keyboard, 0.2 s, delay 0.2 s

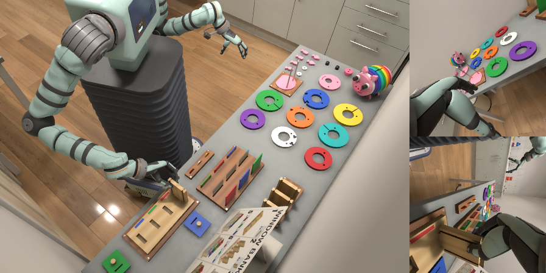R -132 919 453, 58 68 -44, 60 0 80, 8, tips 13 28 104, 18 48 105, 4 48 106. L 98 884 1043, 0 100 0, -96 0 28, 81, tips 13 10 103, 18 -89 104, 3 -90 105. Base. Camera 1023, -2 82 57, 100 3 0

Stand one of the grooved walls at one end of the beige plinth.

R> f1 x8
